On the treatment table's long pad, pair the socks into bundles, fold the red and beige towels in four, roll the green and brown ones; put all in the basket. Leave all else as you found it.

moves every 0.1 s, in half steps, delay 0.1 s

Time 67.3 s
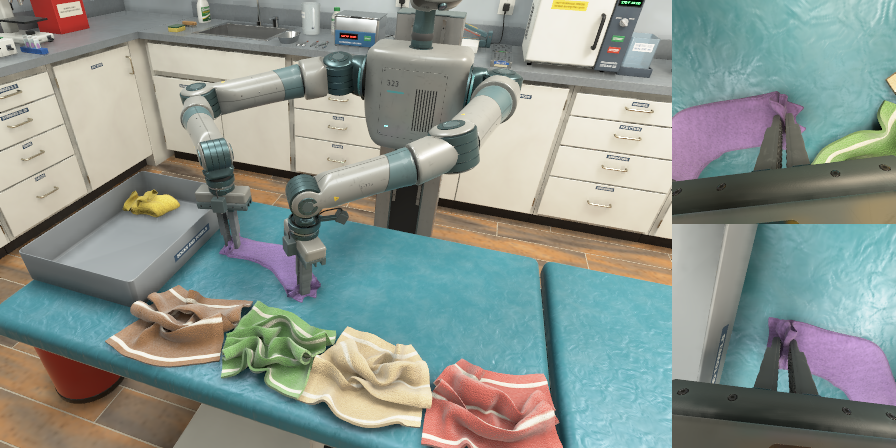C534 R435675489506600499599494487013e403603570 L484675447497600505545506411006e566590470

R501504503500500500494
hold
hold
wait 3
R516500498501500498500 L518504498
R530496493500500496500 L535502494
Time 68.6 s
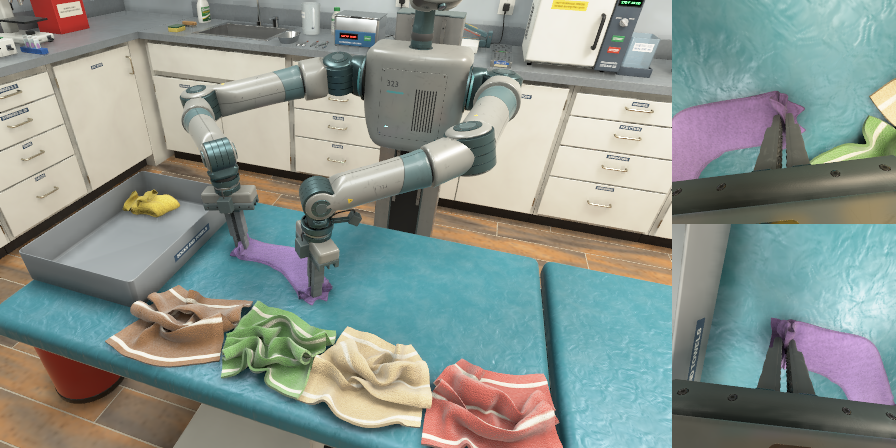C534 R443674487513599498598487487008e404604568 L492674444497600505545506411006e574588466

R517496499495500471500 L504446512500494500500e500462500
R510496499495500471500e494508520 L494440520498492496500e490460505
R507496500495500471500e495508518 L490442527496492495500e482458510
R504498500497500475500 L482448536490492493500
R504498500498500477500 L476456544487494491500
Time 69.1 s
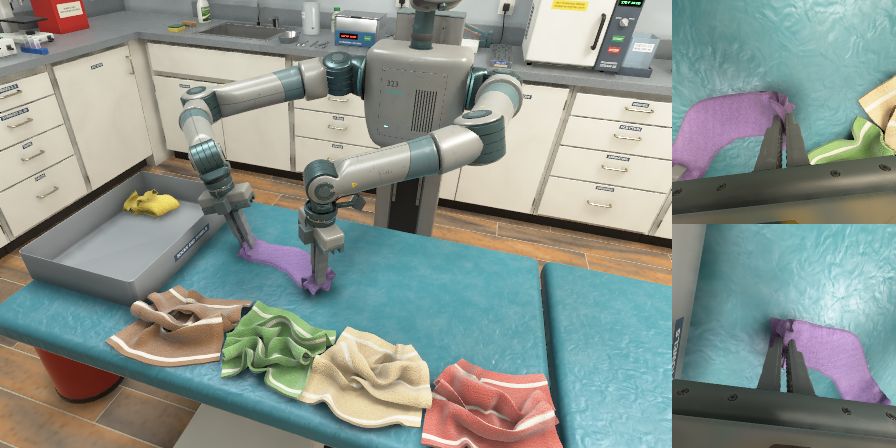C534 R446673486533594496594467488008e403606572 L493664447498600503549504413006e575579466

R504498500497500479500 L472464551483494489500
R503498499496502481500 L471472555483496489500
R502498501498502482500 L470484557482496488500
R502498501498500484500 L470496557482496488500
R503498502498500484500 L471510555482494488500
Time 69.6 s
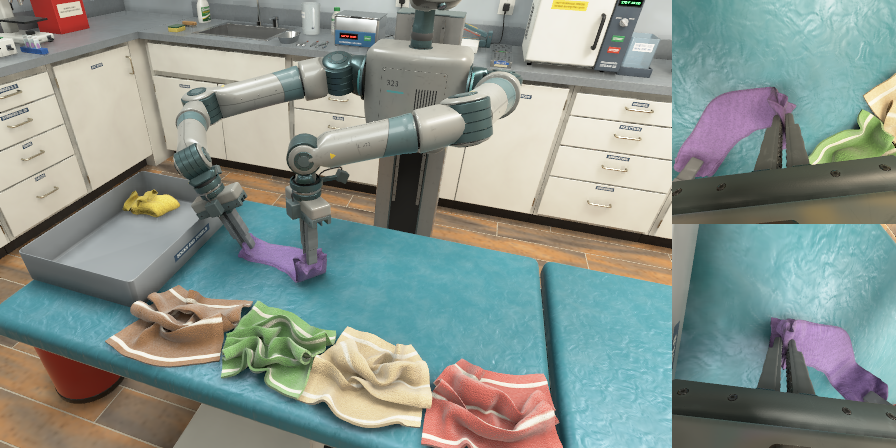C534 R446673486545589494588455488008e403608574 L488658456505600493551492415006e568574470

R502498501497500486500 L471522555482494488500
R502496501499500487500 L474530552483494489500e433508545
R502498501498500489500 L474534547485496490500
R503498502499500490500 L477540542485496493500
R503498502498500492500 L479544539487496494500
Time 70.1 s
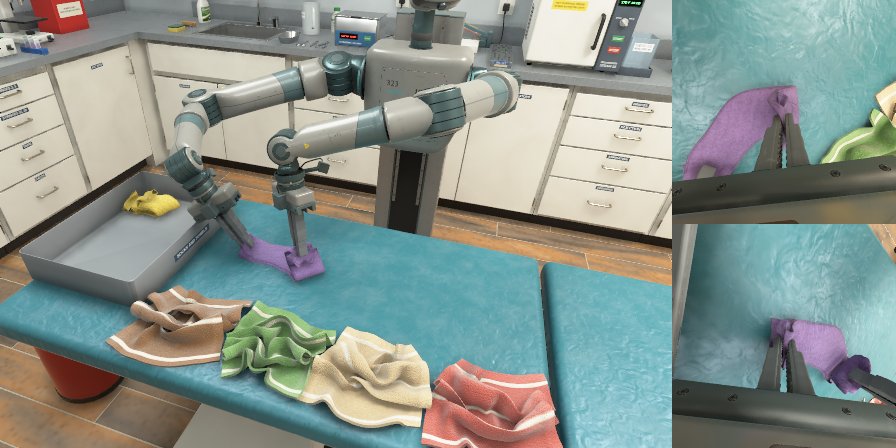C534 R446673486554584493583446489008e403610576 L481663467513597481553477419006e553574480

L484542532490496493500
R502498501499500494500 L488536526492498495500
L492524516e476528518
Le487522508
hold
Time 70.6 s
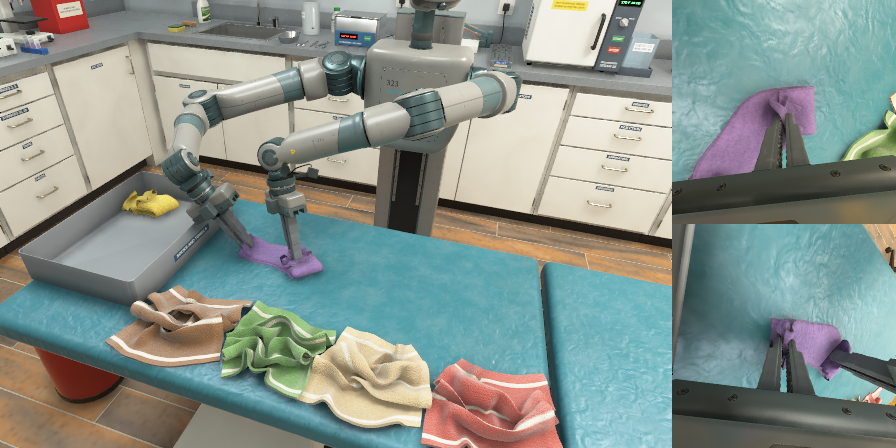C534 R446673486556582493582443489008e403610576 L478671472517595475554470421006e547578484

hold
hold
hold
hold
L503498499500500500524
hold
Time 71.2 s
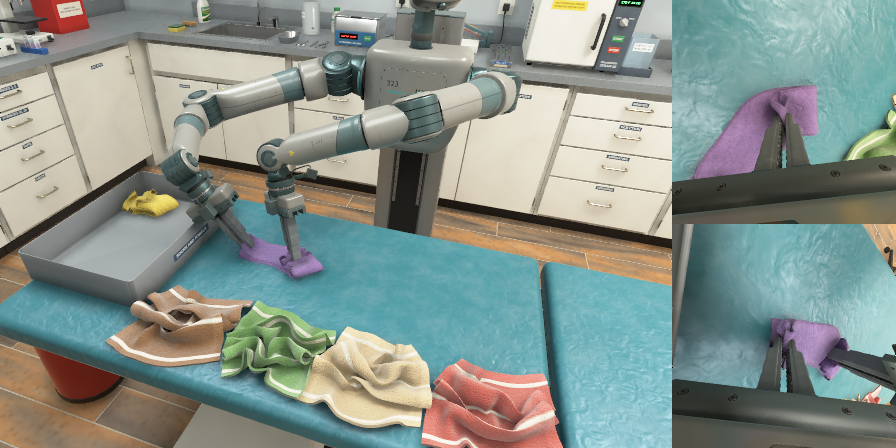C534 R446673486556582493581443489008e403610576 L478671473517595475554469421006e547579484

hold
hold
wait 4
L497478508503498502500
L494458513506496506500
L494436513511492509500
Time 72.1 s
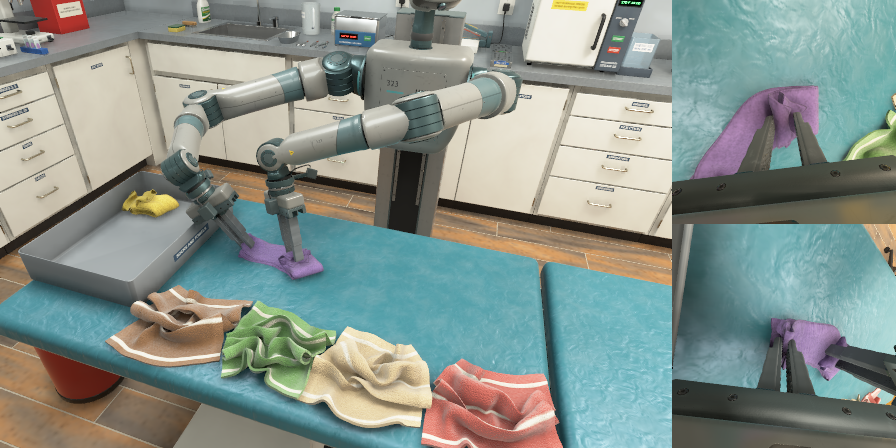C534 R446673486556582493581443489008e403610576 L477669473517596476555471421030e547578484

L500426512516490513500
L516424501516482515500
L537428491518474516500e573460454
L565438480519468519500
L585444472519466519500
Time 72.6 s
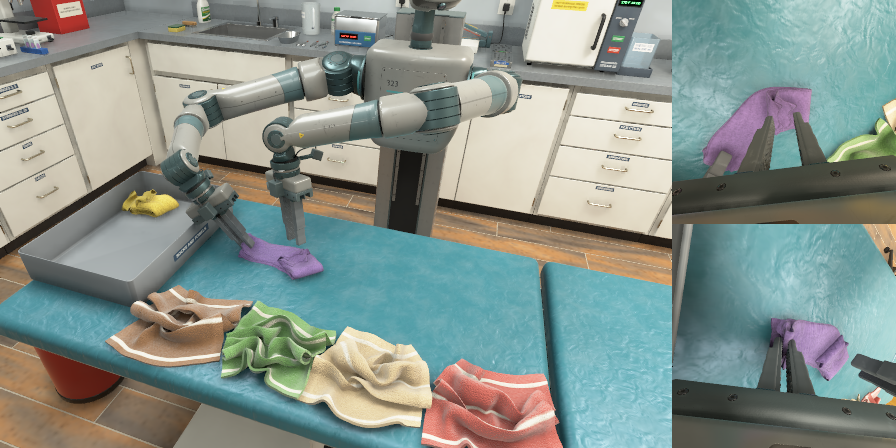C534 R446673486557582493581443489008e403610576 L481655473509599488567485427030e558570477

L598456466519466519500
L603464466518468516500
L601474465514472511500e623490451
L597480468508476505500e607488464
L593486467503480502500e593484474
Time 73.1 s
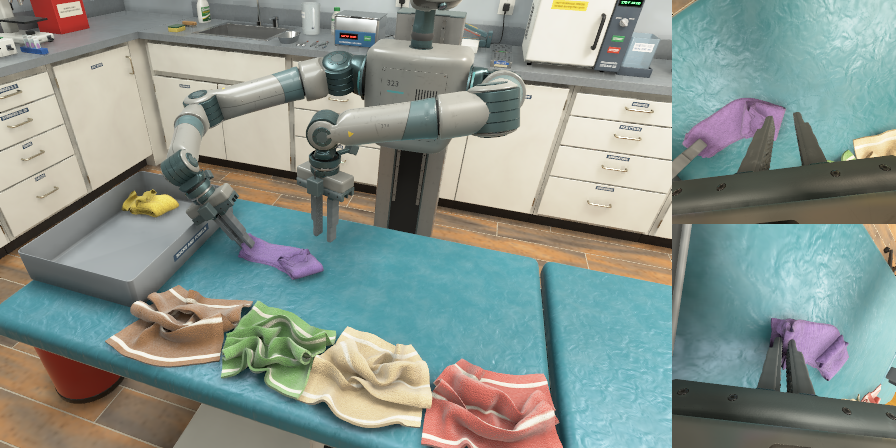C534 R446673486557582493581443489008e403610576 L500649465500600499581500442030e584566464

L592488469502482501500
L593490467500482500500
L596490467500482500500
L596492467501482498500
L596492467501484498500
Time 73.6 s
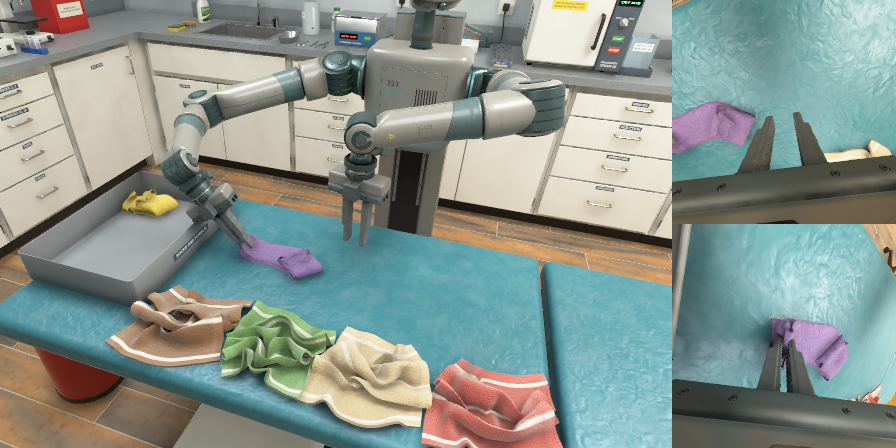C534 R446673486557582493581443489008e403610576 L518647458499600500588501452030e603564460

L597494465501484498500e585494493
L597494465500484500500
R502498501500500500500 L599494464500482500500
L597496465500482500500
L587496468500484500500
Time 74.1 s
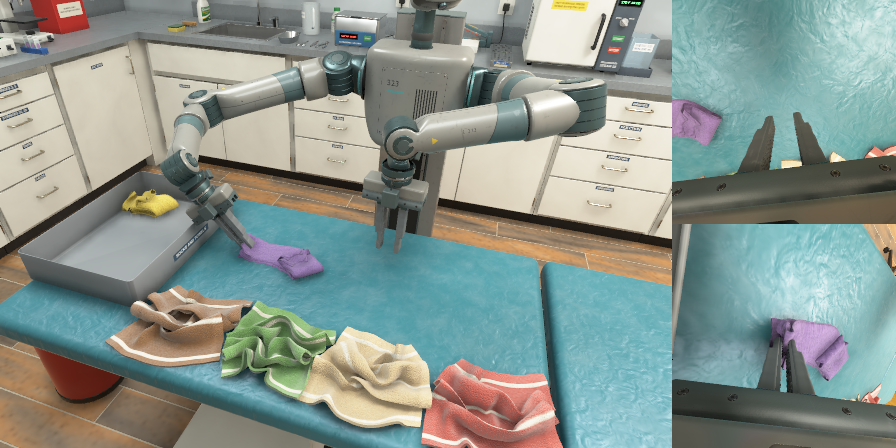C534 R446673486557582493581443489008e403610576 L535646452499600500592501462030e617563459

L571498475501488498500
L548498486
hold
hold
hold
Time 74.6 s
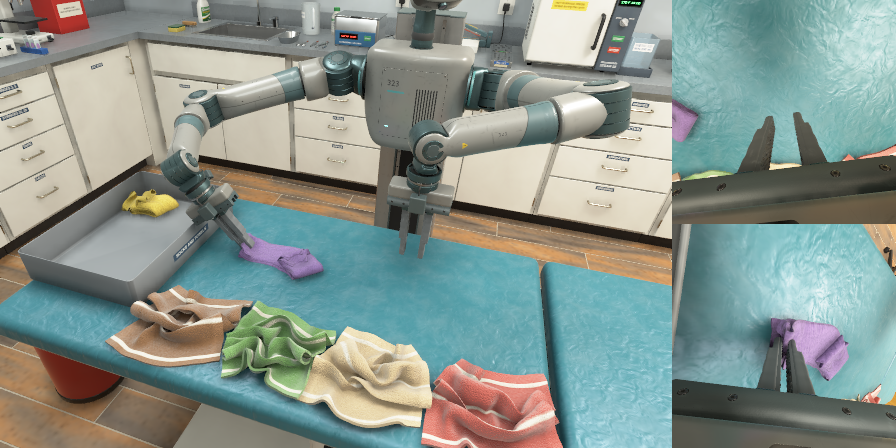C534 R446673486557582493581443489008e403610576 L546646447500600500595500468030e629564459

hold
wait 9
R507486500501502503500
R510472499500502507500
R516454498501504513500
R518442498502506518500
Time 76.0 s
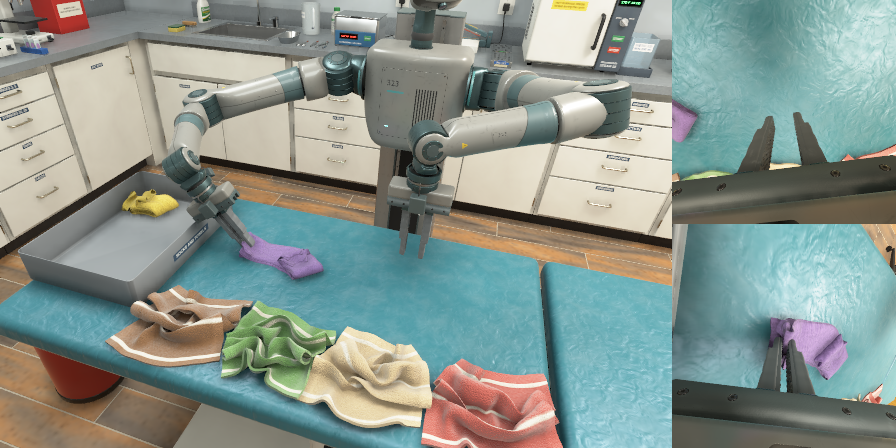C534 R447671486555583492582445488008e403610576 L546646447500600500595500468030e629563459

R523440498503506521500
R525444497504508524500
R529452495504510524500
R530458493506514523500
R534462491506516523500
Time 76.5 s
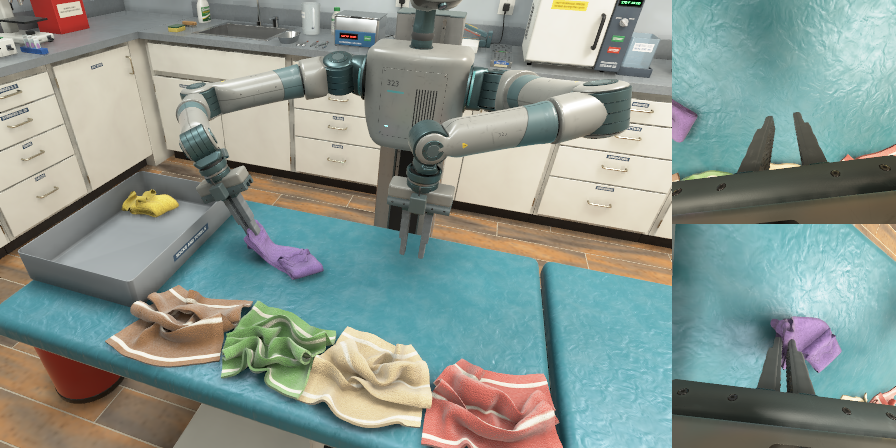C534 R452660485540591492590460481008e403603572 L546646447500600500595500468030e629563459

R537466491508518524500e510470454
R540470490508520524500
R541470488508520524500
R544474488508520524500
R544478488508520524500
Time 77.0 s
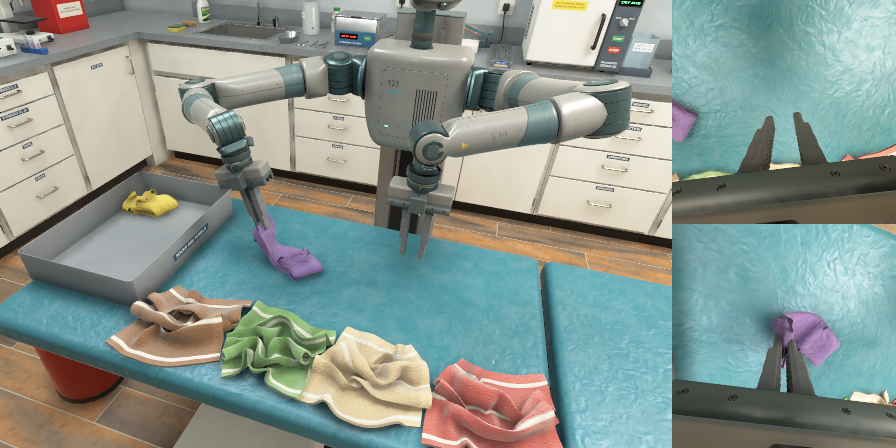C534 R459654482523597493591476468008e405597562 L546646447500600500595500468030e629564459

R545482489508520524500
R543486489506520523500
R541492488509520523500 L502498501
R538496489510520521500
R535500487510522521500
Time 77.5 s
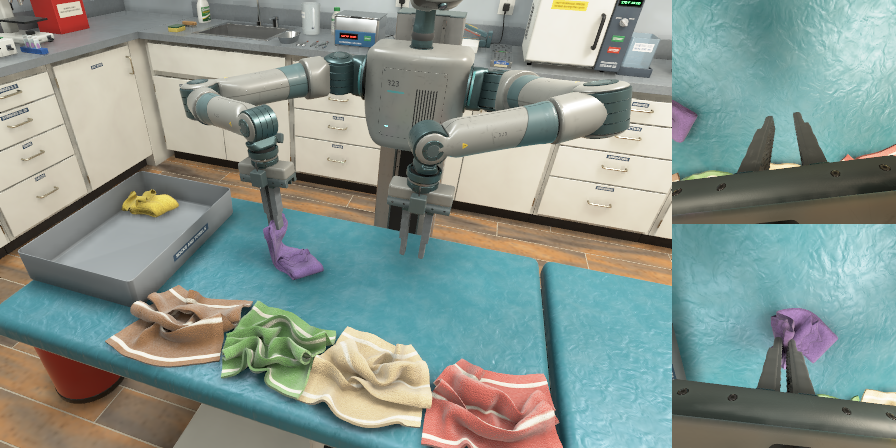C534 R467652480507600497589492454008e411594549 L546646447500600500595500468030e629563459

R533504486511522519500
R533510483511522519500
R533512483513522520500
R532514480513522520500
R532516480513522520500
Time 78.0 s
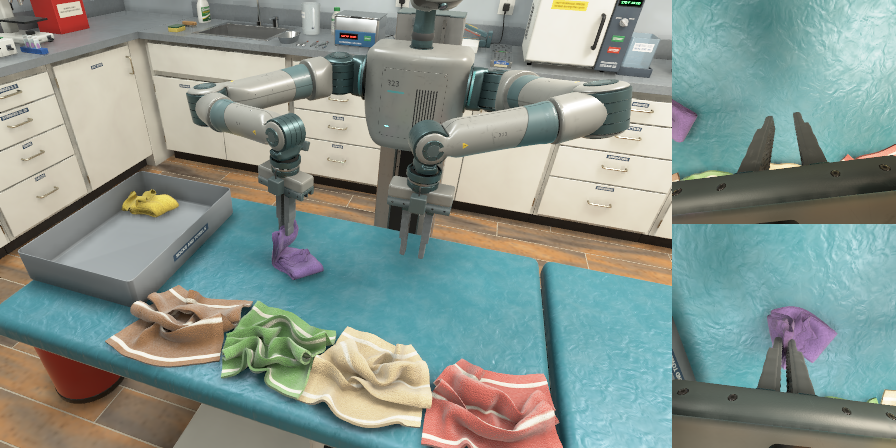C534 R473654476495600505582507443008e418593538 L546646447500600500595500468030e629563459

R530518479511524519500e557484434
R530522479511522519500e561474435 Le497498501
R530526476514522519500e567478434
R531530475515520517500e571480434
R529538474515520517500e578486431
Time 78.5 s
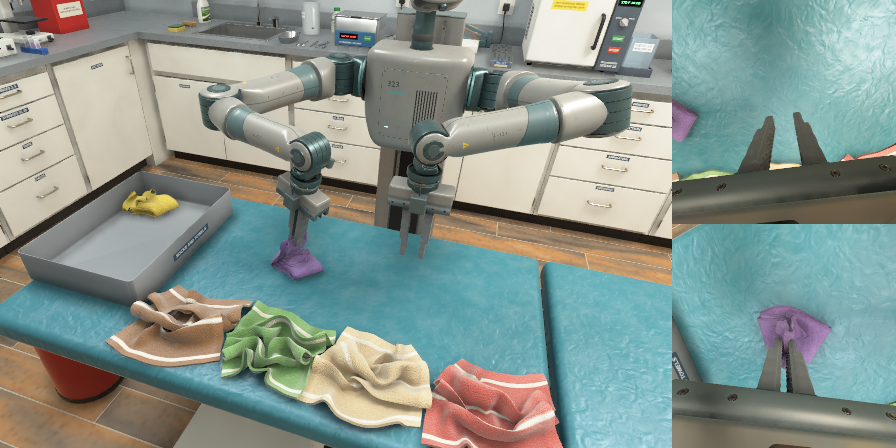C534 R479659471483597518569524432008e433590522 L546646447500600500595500468030e629563460

R527542472515518517500e578496439
R524542475514516516500e573510447
R520536480511514512500e565508454
R513524487
hold
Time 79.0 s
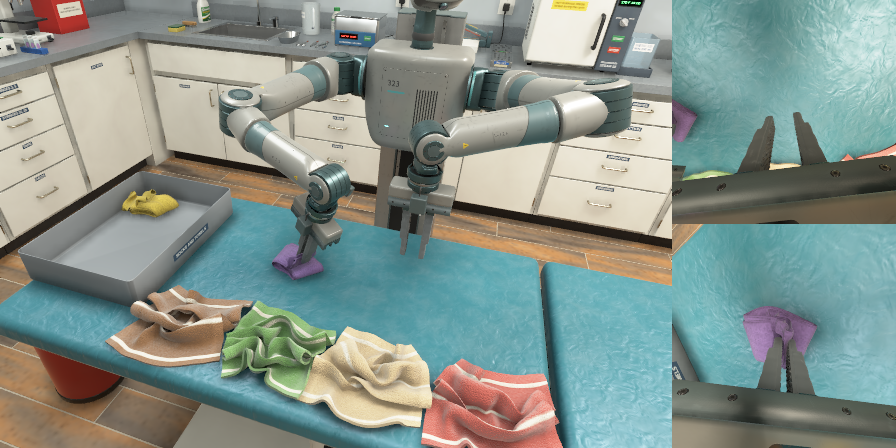C534 R483667466477593528559536428008e444589513 L546646447500600500595500468030e629563460

hold
hold
R501498503500500500500
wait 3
R501500498500500500523
R503502495
hold
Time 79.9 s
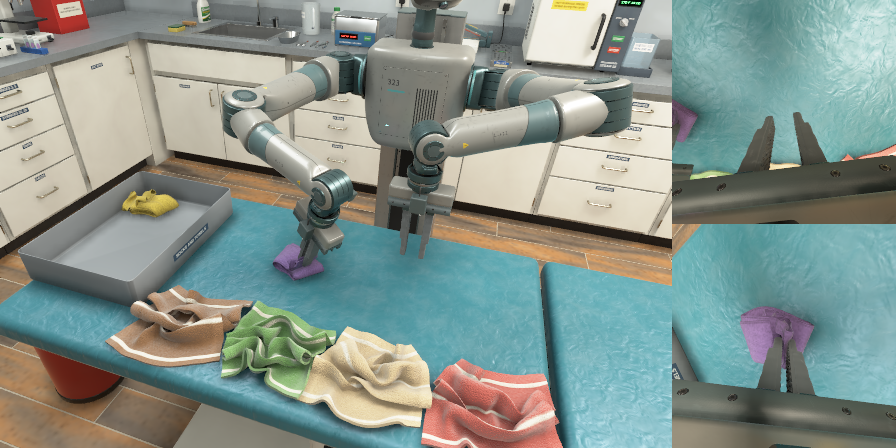C534 R484668466477593529558537428025e447589511 L546646447500600500595500468030e629562459

hold
hold
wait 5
R499500502
hold
hold
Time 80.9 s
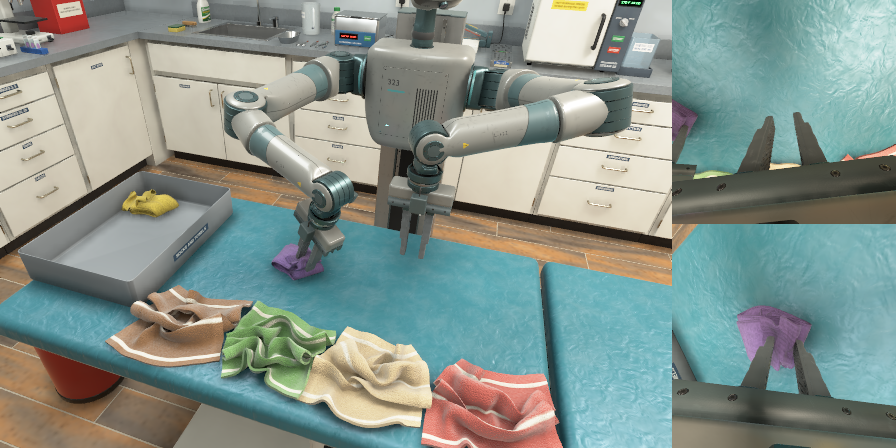C534 R484668465477593529558538428031e447590510 L546646447500600500595500468030e629562459

R505480496497500498500
R509460489495500497500
R511440486491498492500
R513436487489492491500
R508446491489480488500
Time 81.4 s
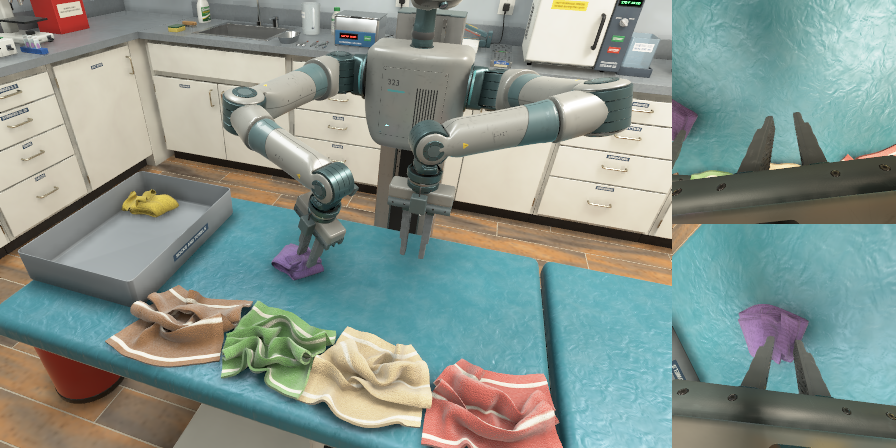C534 R486661463479594526560533427031e446586511 L546646447500600500595500468030e629562459

R506460494492468487500
R502472501493460486500
R501478503493456486500e473486520
R498482506493454486500
R496484507492452487500
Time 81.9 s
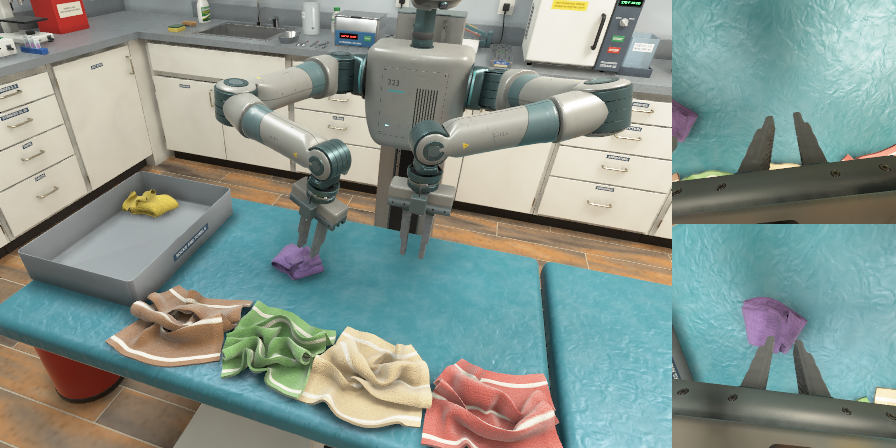C534 R486656462483597516577523441031e442583514 L546646447500600501595500468030e629562459

R493486510493452486500
R492488512493454486500
R492490516493454486500
R490492520492454487500
R490496520493460488500
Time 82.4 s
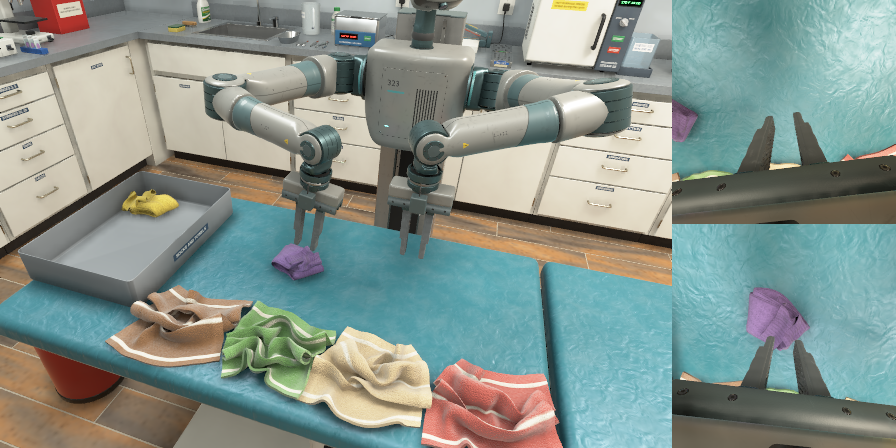C534 R485653464489599505595512471031e432582522 L546646447500600500595500468030e629563460

R490496520495468490500
R494498513497480493500
hold
R500498504
R501498503500498500500
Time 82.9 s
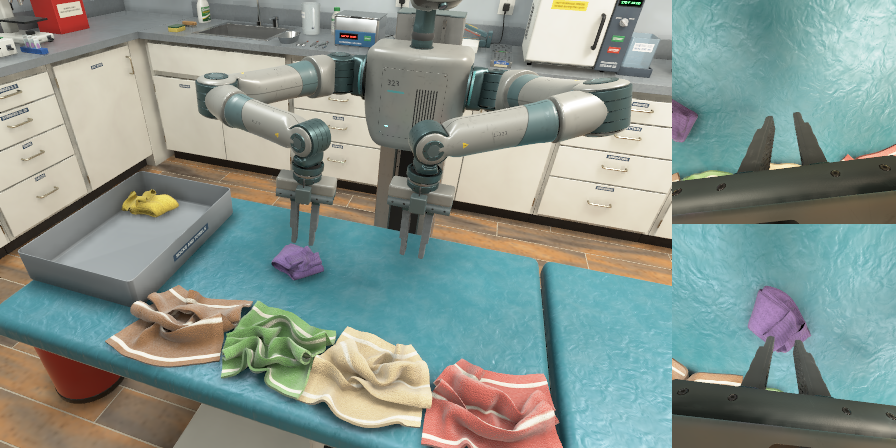C534 R483653467493600501599507485031e428583526 L546646447500600500595500468030e629563459

hold
hold
R501498503500492500540
R500500504501482498540
R498502506501470498540
R495504508501460498540
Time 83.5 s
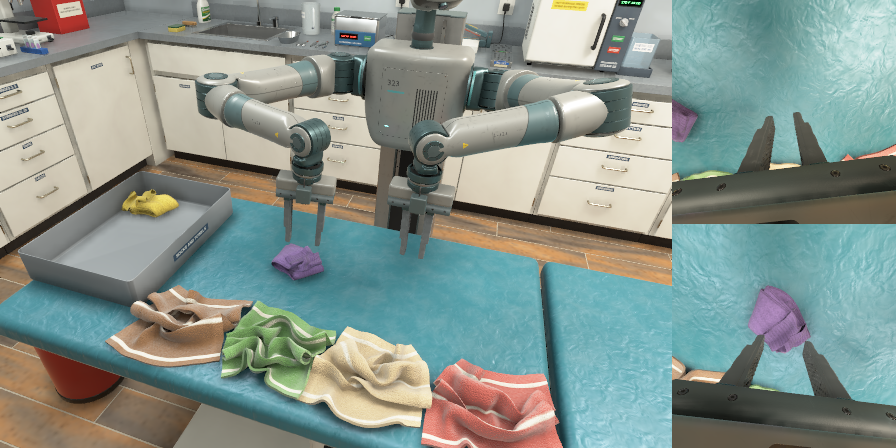C534 R483653467493600501599507491071e428583527 L546646447500600500595500468030e629563459

R495506508501454498540e492500509
R493506510500452496519
R495506511500450496500
R495504511500450496500
R496506509502450497500
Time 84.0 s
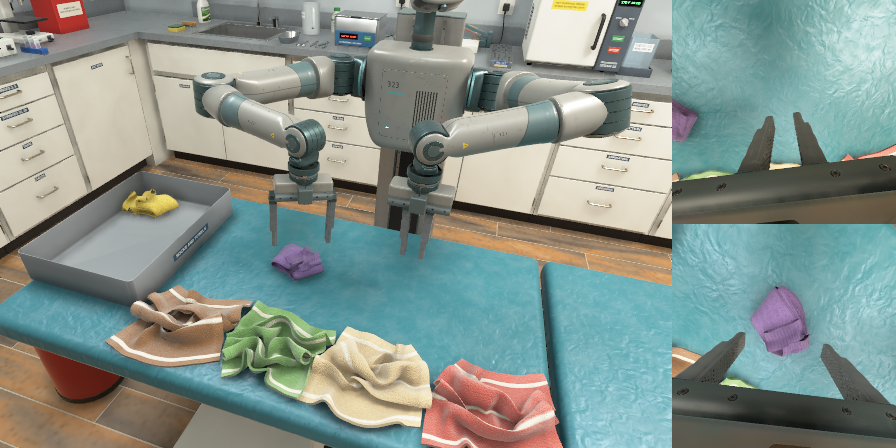C534 R482655469496600500597504522119e426584529 L546646447500600500595500468030e629563460

R496506509502450497500
R496506509502450497500
R495506511499450497500
R493506510499452497500
R495506511501452498500
